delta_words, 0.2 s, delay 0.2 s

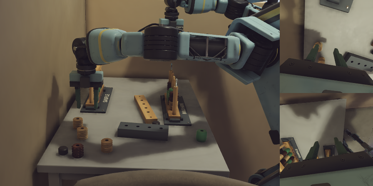R 153 283 1638, -1 100 0, 99 1 14, 50. L -175 423 1137, 1 100 0, 100 -1 -1, 50. Base. Camera 504, 1 31 95, 100 -3 0

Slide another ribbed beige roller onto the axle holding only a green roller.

R right 0 L left 31 down 16 near 24 tipaway 0 B500500500
